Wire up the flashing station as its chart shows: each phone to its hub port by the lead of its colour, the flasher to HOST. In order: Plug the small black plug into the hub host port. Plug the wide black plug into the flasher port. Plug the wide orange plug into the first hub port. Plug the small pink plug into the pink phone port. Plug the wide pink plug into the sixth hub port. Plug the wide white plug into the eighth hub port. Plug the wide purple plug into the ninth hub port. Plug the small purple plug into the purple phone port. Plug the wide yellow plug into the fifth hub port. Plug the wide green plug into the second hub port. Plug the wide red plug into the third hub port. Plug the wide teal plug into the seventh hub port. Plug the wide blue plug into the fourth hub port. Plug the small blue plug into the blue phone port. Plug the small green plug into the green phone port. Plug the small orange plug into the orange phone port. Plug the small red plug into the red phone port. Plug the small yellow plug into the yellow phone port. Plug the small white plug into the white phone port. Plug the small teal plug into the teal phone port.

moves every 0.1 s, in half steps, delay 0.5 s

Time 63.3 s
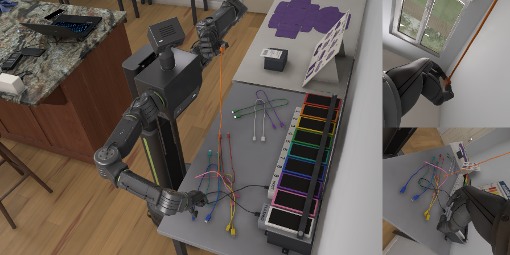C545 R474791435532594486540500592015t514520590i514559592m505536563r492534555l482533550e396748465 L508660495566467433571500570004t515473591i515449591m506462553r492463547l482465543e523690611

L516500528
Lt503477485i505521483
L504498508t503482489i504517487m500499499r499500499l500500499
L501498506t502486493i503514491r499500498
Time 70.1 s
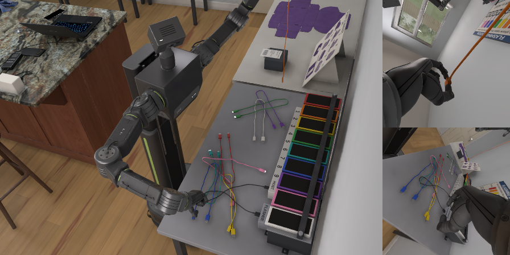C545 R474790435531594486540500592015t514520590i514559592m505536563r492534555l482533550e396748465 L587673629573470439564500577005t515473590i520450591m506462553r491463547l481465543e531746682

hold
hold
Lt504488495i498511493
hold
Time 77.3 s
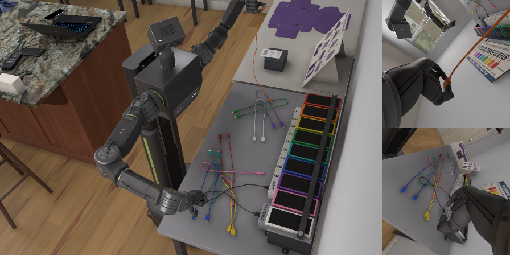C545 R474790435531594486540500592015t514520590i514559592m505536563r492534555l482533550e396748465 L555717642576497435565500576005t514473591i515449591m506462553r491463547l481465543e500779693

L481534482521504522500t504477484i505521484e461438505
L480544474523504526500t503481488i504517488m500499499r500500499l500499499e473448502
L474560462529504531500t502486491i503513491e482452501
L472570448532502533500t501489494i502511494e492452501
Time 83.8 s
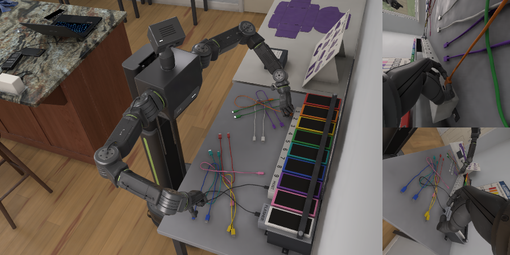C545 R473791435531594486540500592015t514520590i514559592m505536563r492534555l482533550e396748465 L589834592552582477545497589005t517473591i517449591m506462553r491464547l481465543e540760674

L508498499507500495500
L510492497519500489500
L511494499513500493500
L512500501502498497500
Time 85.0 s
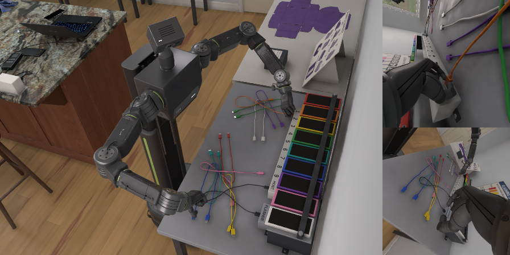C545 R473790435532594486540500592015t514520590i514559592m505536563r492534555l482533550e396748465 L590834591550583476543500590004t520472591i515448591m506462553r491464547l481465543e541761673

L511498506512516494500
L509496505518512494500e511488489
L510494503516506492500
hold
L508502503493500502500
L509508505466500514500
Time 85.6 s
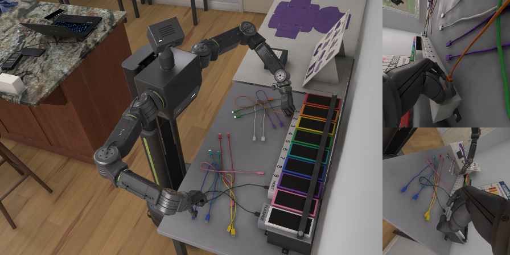C545 R473791435532594486540500592015t514520590i514559592m505536563r492534555l482533550e396748465 L590834591550583476547497588004t520472591i515448591m506462553r491464547l481465543e541761672

L511512506451498520500e491536505
L512510504460498515500t498476483i506525479e492534504
L510504503481498505500
L510500500502498497500
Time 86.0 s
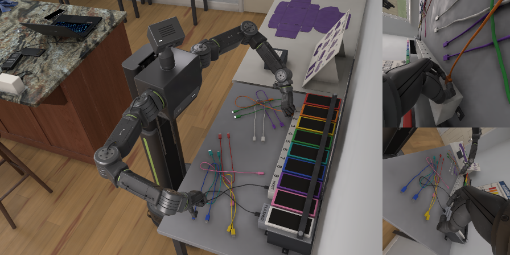C545 R473791435532594486540500592015t514520590i514559592m505536563r492534555l482533550e396748465 L590833591552583481550489586004t519471591i515448591m506462553r491464547l481465543e542759671

L510496497513498493500t500477485
hold
hold
hold
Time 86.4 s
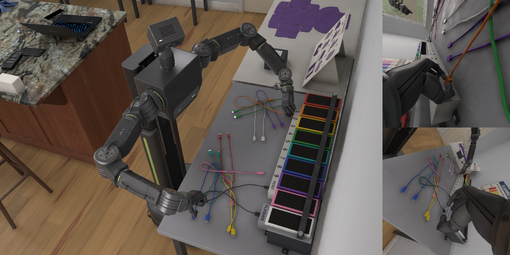C545 R473790436532594486540500592015t514520590i514559592m505536563r492534555l482533550e396748465 L590834591544582464550511586004t517471590i515447592m506462553r491464547l481465543e541764672

hold
hold
hold
hold
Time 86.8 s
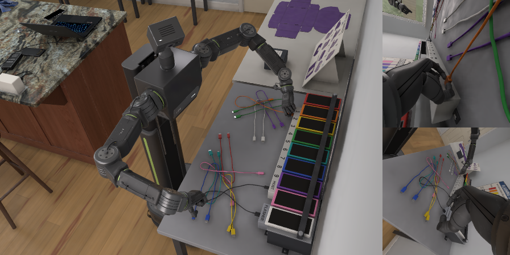C545 R473790435532594486540500592015t514520590i514559592m505536563r492534555l482533550e396748465 L590834591546583468550506587004t517471591i515447591m506462553r491464547l481465543e541763672

hold
L504500501t500482489i504521486
L502498501t500493497i501508496
L498498503t500501500i500499500
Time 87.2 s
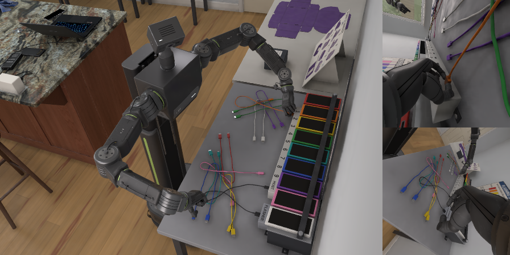C545 R473790435532594486540500592015t514520590i514559592m505536563r492534555l482533550e396748465 L591834591547583468550505587004t515471590i516447591m506462553r491464547l481465543e541763672

L495498503t500501500
L485502506503494500500t500502500i500498500
L475504506507488498500t500503500i500498500
L468506505508484496500t499507501i499494500m500500501r500501501l500500501
L469504504508484496500t499507501i499495500m500501505r500500503
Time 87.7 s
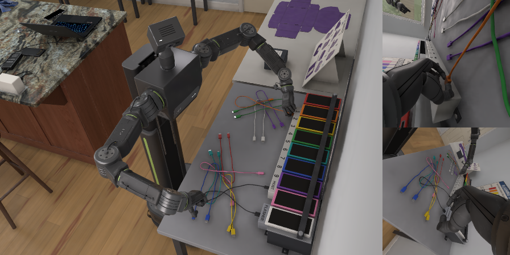C545 R474791435531594486540500592015t514520590i514559592m505536563r492534555l482533550e396748465 L591834591547583469549505587004t516472590i516447591m506462553r491464547l481465543e540763673

L478502503504488498500t499505500i499497500r500501504l501501504
Lm500500505l501501503
Lm500500505r500503504l501501505
Lr500501504
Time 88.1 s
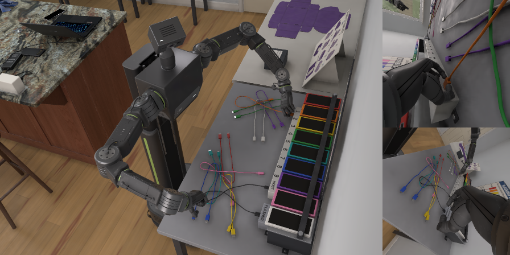C545 R474790435531594486540500592015t514520590i514559592m505536563r492534555l482533550e396748465 L588834592549583474545502589010t515476591i515444591m506462553r491464547l481465543e539761675

Lm500500503r500501503l501501502
Ll500500501
Lt500495500i500504501r500500501l500500501
L499500504l500500501
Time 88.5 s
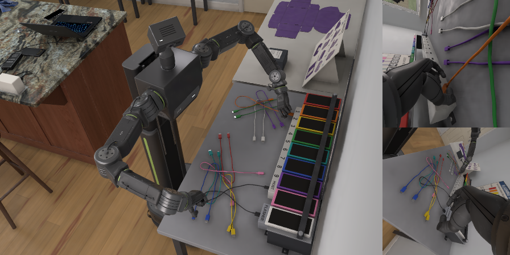C545 R474791435531594486540500592015t514520590i514559592m505536563r492534555l482533550e396748465 L585835592551583478540500592016t514480591i514441591m506463559r492465552l482466547e538761676

Li500505500
L499500504i500505500
Lt500499500i501505500
Lt500498500i501505500
Lt500497500i501506500
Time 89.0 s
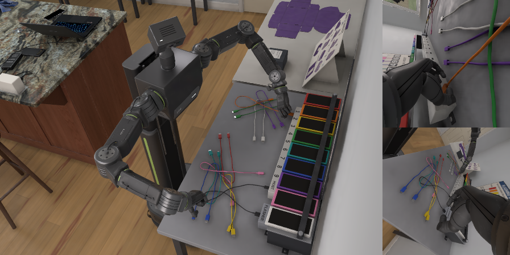C545 R474790435531594486540500592015t514520590i514559592m505536563r492534555l482533550e396748465 L585835593551583478540500592013t514479591i514443592m506463562r492466555l482467550e538761676

Li500505500
Lt500497500i500505500
Lt500497499i500505499
L500498500t500496499i501504499
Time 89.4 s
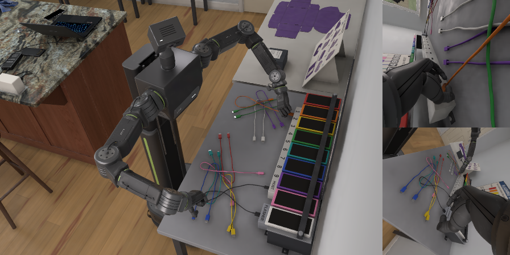C545 R474790435531594486540500592015t514520590i514559592m505536563r492534555l482533550e396748465 L585835593551583478540500592007t514475591i515448592m506463562r492466555l482467550e538761676

L500496497t500495499
L502494494t501497498i501503498
L505492494t501491495i502509494m500500498r500500498l500500498
L509492492t502485491i503514490m500500497l501500498
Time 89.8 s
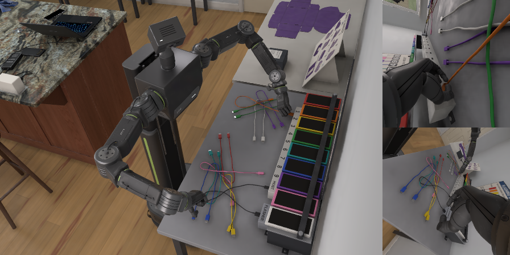C545 R474790435531594486540500592015t514520590i514559592m505536563r492534555l482533550e396748465 L585835593551583478540500592001t514472591i516454592m506463562r492466555l482467550e538761676

L511494493t502484491i503515489r500500497
L512498491m500500497l501499498
L513504493r500500498
L515508494m500500497r500500498l500500498
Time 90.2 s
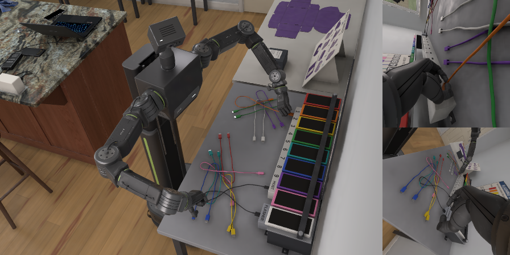C545 R474790435531594486540500592015t514520590i514559592m505536563r492534555l482533550e396748465 L586835593551583478540500592000t515470590i516456591m506463562r492466555l482467550e538761676

Li503514491r500500498l500500498
L517500495
L514494496m500500498r500500498l500500498
L512492497
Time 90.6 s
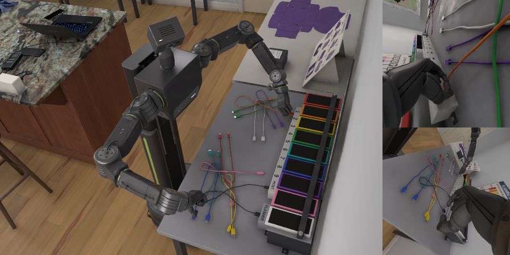C545 R473790436532594486540500592015t514520590i514559592m505536563r492534555l482533550e396748465 L586834592551583478540500592000t515469589i516458590m506463558r492466552l482467547e539761675

L511494499
L511498499m500499498r500499498l500499499
hold
hold
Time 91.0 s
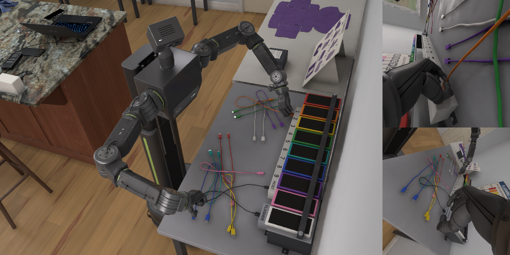C545 R473790435532594486540500592015t514520590i514559592m505536563r492534555l482533550e396748465 L587835591551583478540500592000t515469588i516457590m506463556r492466550l482466545e539761674

hold
L503498500t501487494i502512492r500499500
L496498502t500494498i501503497m500501504r500500503l500500501
L495498503500500500500t499503501i499492501m500502507r499499505l501501505
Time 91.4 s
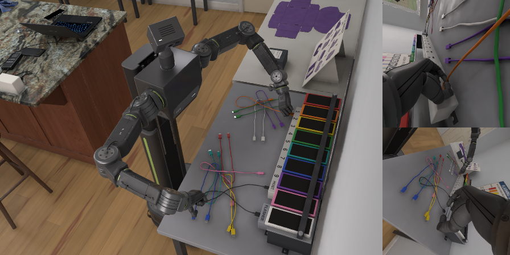C545 R473790436532594486540500592015t514520590i514559592m505536563r492534555l482533550e396748465 L587834591551583478540500592000t515469588i516457590m506462554r492466548l482466544e539761674

L492494504t499507502i498488502m500500505r500501506l500501504
L482480506t499508502i498488501m499500505
L467464507i498493500m499500504r500500502l500500501
L443452485500500503500t500502500i500498500r500500502l500500501
L421448455502500507500i500501500
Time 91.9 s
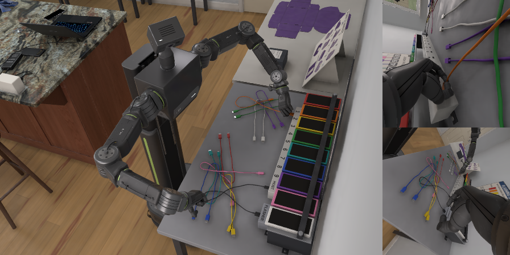C545 R474790435531594486540500592015t514520590i514559592m505536563r492534555l482533550e396748465 L587834592551583478540500592000t515469589i517456590m506463555r492465549l482466544e539761675

L403454419504500511500t500499500l500500501
L394462392504500511500
L390474378506500512500e558510436
L386482373504500511500l501500501
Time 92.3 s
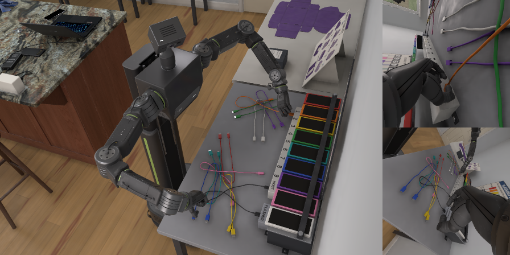C545 R474791435531594486540500592015t514520590i514559592m505536563r492534555l482533550e396748465 L584831592551583478540500592010t514476591i514444591m505464562r492466554l482467548e536759678

L385488371504500514500
L385492371503498512500
L383496370504498514500l500501501
L385498371503498512500e553542346
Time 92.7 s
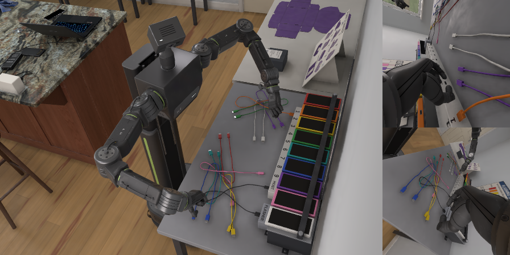C545 R474790435531594486540500592015t514520590i514559592m505536563r492534555l482533550e396748465 L568824579546587480541500591009t515476591i515445591m505464562r492466555l482467549e540760673

L383498370503500512500
L383498370503500512500
L382500372504500514500
L384506373504500514500
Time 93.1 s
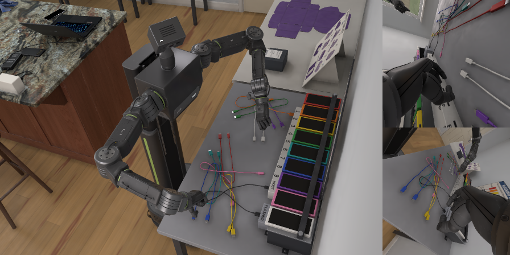C545 R474791435531594486540500592015t514520590i514559592m505536563r492534555l482533550e396748465 L549823557540590483540499591009t515476591i515445591m505464562r492466555l482467550e552765654

L388518377504500514500e472538335
L397530386503500512500e458538353
L415534408503500510500
L437530435501500508500
